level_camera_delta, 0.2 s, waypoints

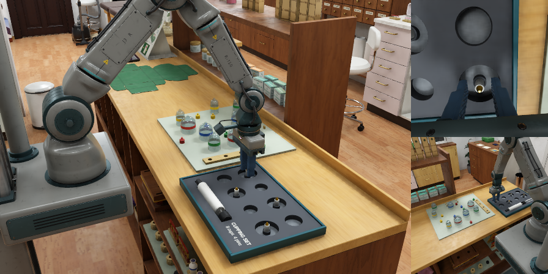R 110 613 1036, 0 100 0, -37 0 93, 31. Base. Camera 649, -1 44 90, 100 2 0

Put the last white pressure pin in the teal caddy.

R500500500499499500509 B500500500
